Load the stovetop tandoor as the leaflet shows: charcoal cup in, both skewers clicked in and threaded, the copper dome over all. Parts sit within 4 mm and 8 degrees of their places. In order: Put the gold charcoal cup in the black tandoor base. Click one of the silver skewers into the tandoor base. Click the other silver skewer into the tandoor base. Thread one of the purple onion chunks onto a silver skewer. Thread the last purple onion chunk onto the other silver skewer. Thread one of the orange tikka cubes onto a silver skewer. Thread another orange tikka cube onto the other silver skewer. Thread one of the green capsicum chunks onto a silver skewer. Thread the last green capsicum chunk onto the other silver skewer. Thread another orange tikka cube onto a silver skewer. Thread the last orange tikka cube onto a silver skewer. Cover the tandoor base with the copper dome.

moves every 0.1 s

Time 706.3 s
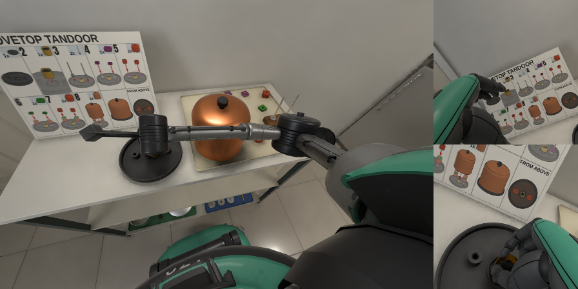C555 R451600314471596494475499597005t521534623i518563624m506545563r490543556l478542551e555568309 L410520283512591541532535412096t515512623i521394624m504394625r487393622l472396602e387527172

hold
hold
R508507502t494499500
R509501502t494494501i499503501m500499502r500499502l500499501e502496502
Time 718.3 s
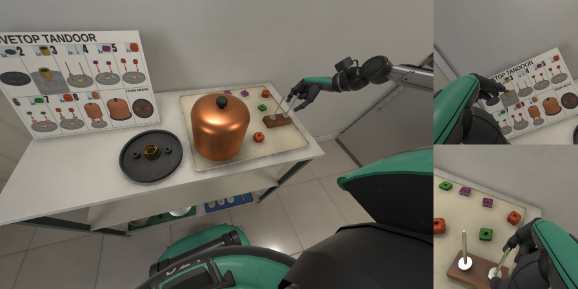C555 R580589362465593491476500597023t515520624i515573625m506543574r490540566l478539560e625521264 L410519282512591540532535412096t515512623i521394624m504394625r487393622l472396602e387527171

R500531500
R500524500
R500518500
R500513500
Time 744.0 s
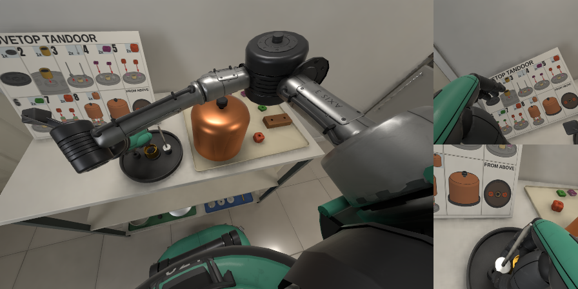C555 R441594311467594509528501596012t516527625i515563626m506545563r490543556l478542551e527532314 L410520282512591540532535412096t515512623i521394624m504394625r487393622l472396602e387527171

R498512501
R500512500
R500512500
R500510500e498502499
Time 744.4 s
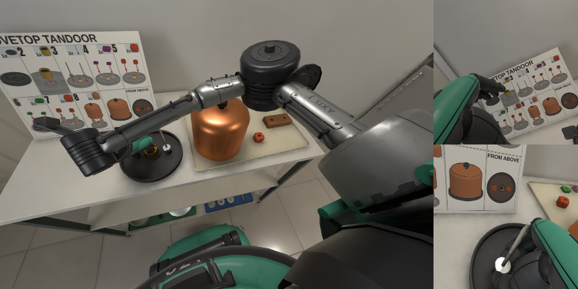C555 R440600312467594509528501596012t516527625i515563626m506545563r490543556l478542551e526535314 L410519282512591540532535412096t515512623i521394624m504394625r487393622l472396602e387527171

R500508499
R500504500
hold
hold
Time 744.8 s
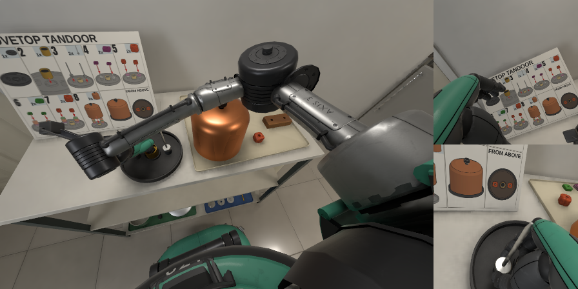C555 R440601312467594509528501596012t516527625i515562625m506545563r490543556l478542551e526535313 L410520282512591540532535412096t515512623i521394624m504394625r487393622l472396602e387527171

Rt502513497i501489497l500499501
Rt503524492i504478492m500500501r500499501
R501503500t505535484i507467484
R501506500t504536484i506466483
R502508500i506465483m500500499r499501499
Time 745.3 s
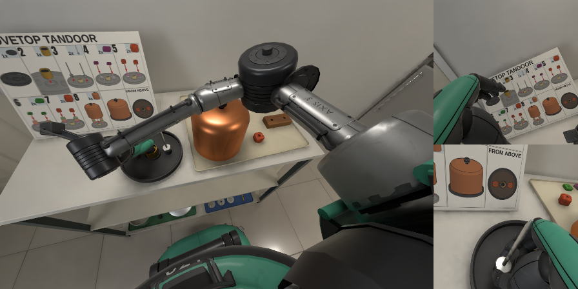C555 R440602312467594509528501596009t517529624i516562625m506545564r490542557l478541552e526536313 L410520282512591540532535412096t515512623i521394624m504394625r487393622l472396602e387527171

R502510500
R502512500499500499500l500501499
R502512500
Rt501534485i507465482
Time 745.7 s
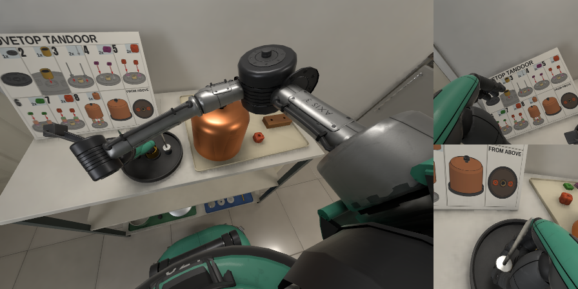C555 R440603312466594509528501596009t519530624i516561625m506545563r489543556l478542551e526537314 L410520283512591540532535412096t515512623i521394624m504394625r487393622l472396602e387527172

hold
hold
R502507499
R502505499
R501501500
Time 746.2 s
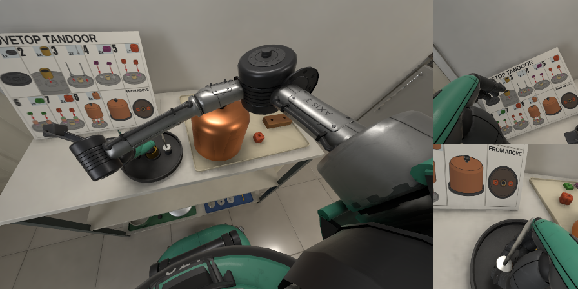C555 R440603312467594509528501596009t519529624i515561625m506545563r489543556l478542551e526536313 L410520282512591540532535412096t515512623i521394624m504394625r487393622l472396602e387527171

R501497500
R501495500
R501494500
R501494499
hold
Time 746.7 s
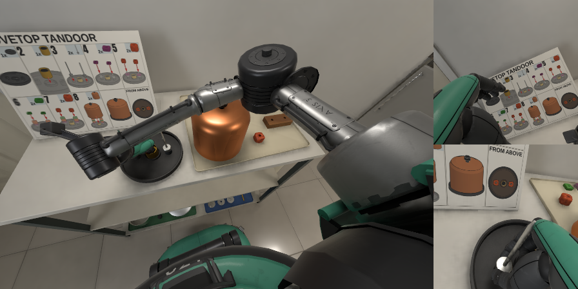C555 R440602312468594508528501596009t518529624i515561625m506545563r489543556l478542551e526536313 L410519282512591540532535412096t515512623i521394624m504394625r487393622l472396602e387527171

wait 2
R501494500t501519494i503481493
Rt501500500i500499500
Rt500499500i500501500
R501494500t500499500i500501500
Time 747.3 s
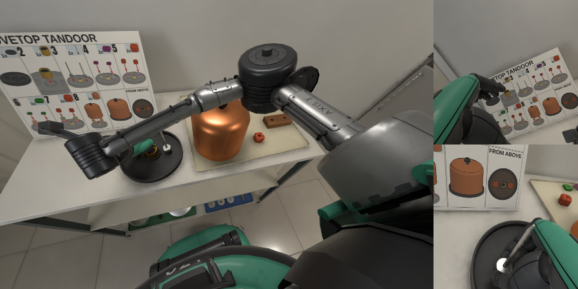C555 R440601312467594509528501596012t518527624i515563626m506545563r489543556l478542551e526536313 L410519282512591540532535412096t515512623i521394624m504394625r487393622l472396602e387527171

R502493500t500499500i500502500
R501487500t500498500i500502500e503491502
R500474499t499493500i500509500m500500503r500498503l501498502e502485502
R500462499t498489500i500513500m500499504r501497504l500499502e504481502
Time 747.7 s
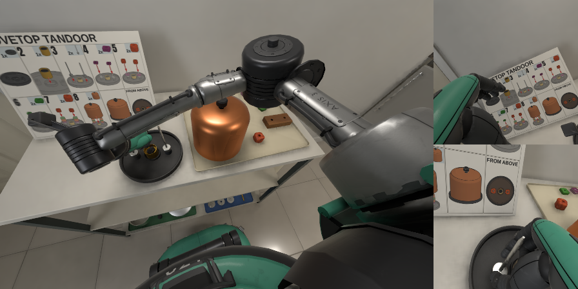C555 R440594312467594508528501596016t518525624i515566626m506545563r489542556l478542551e527532314 L410519282512591540532535412096t515512623i521394624m504394625r487393622l472396602e387527171

R500452499t498491500m500499508r500498506l500499504e504477501
R500446500t498495500m500499507l501499503e504475500
R502444502m500500506r500500503l501498504e506475500
R505448507500501500500m500500504r500500502l501499503e508477500
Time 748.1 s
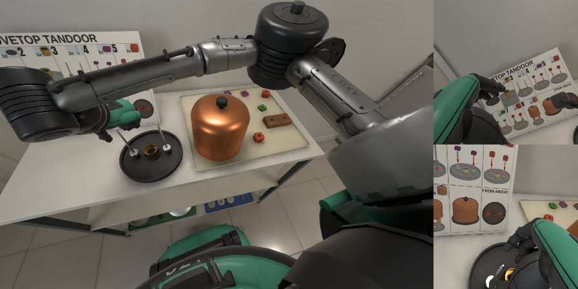C555 R441572312467594508528501596029t516516624i515577626m506543572r490540562l478540555e529522314 L410520282512591540532535412096t515512623i521394624m504394625r487393622l472396602e387527171

R515469522500504500500r500500502l501499503e517488504
R525492537500507500500r500500502e527498508
R531506545500508500500r500500502l500500502e532503509
R532509547500509500500r500500502e530505507
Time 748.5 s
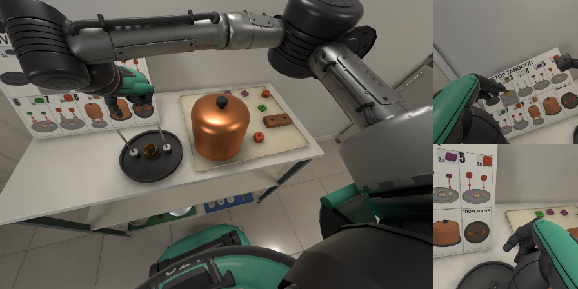C555 R450565326468594511536501593029t515516624i515577626m506543574r490540565l479539558e539519317 L410519282512591540532535412096t515512623i521394624m504394625r487393622l472396602e387527171

R531510546500509500500e528505505
R531510545500508500500
R533511544501508500500
R534511544501509500500
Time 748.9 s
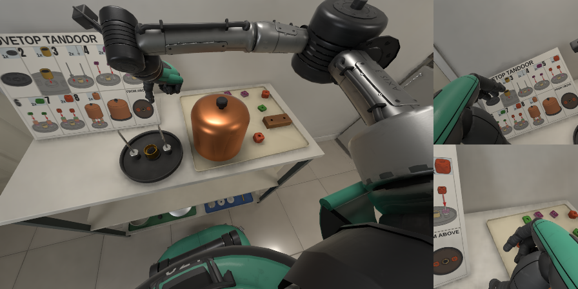C555 R463570346470594515547501588029t515516624i515577626m506543574r490540566l478539559e551522319 L410520283512591540532535412096t515512623i521394624m504394625r487393622l472396602e387527171

R536511543500509500500e523506501
R537511540500509500500e525502499
R539510538501509500500
R541509536501509500500
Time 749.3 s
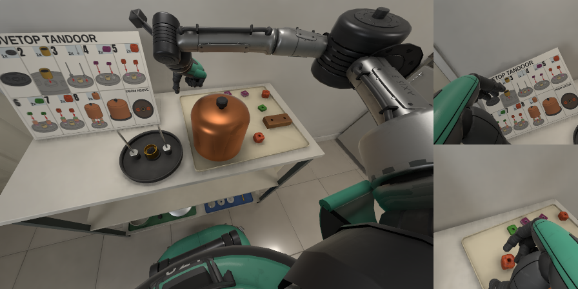C555 R479575364472594519559501581029t515516624i515577626m506543574r490540566l478539559e562524319 L410520283512591540532535412096t515512623i521394624m504394625r487393622l472396602e387527171

R544512534500509500500
R545510533500509500500e524504496
R546511531501509500500e523502495
R547510528501509500500
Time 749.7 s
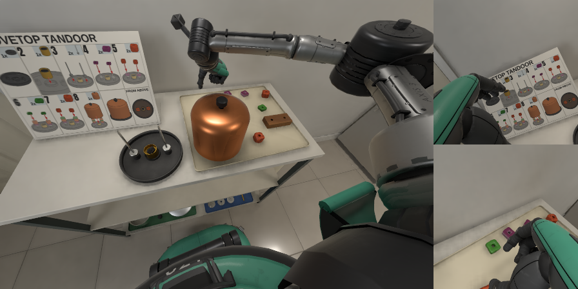C555 R499580378475594523569501572029t515516624i515577626m506543574r490540566l478539559e573526317 L410520282512591540532535412096t515512623i521394624m504394625r487393622l472396602e387527171

R548510526500508500500
R549510525500508500500
R549510525501509500500e519503493
R549510524501509499500e517502493
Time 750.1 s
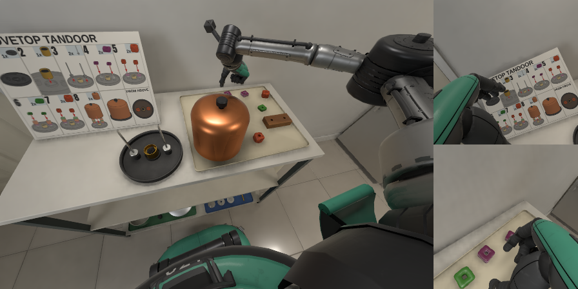C555 R520584390478594526577501563029t515516624i515577626m506543574r490540566l478539559e582529314 L410520282512591540532535412096t515512623i521394624m504394625r487393622l472396602e387527171

R546509522500508500500e514503494
R540509519500507500500e509503496
R529506514500505500500
R518503509500503500500
